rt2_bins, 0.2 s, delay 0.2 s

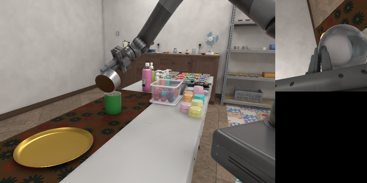R 585 403 910, -22 85 -49, 40 -38 -83, 6. Camera -191 545 1025, 90 -34 -26, -35 -93 1

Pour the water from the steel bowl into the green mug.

0 132 124 129 139 140 129 255
